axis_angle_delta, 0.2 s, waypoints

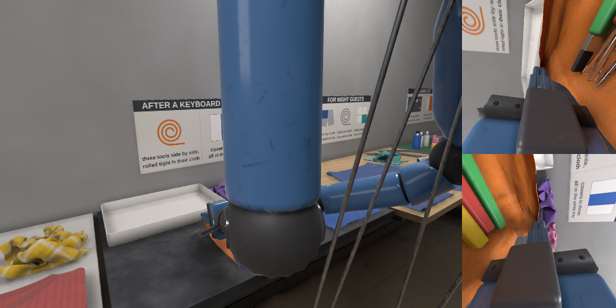R 517 -126 56, 96 0 -29, 29 0 96, 2. L 516 98 56, 96 0 -29, -29 1 -96, 2. Base. Camera -127 381 388, 84 -50 -20, -51 -86 -4

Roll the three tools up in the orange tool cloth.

right position: 0.1 0.0 0.4; rotation: 0.00 -1.00 -0.08 6.5; gripper: 0.3
left position: 0.0 0.0 0.4; rotation: -0.08 -1.00 0.00 6.5; gripper: 0.3
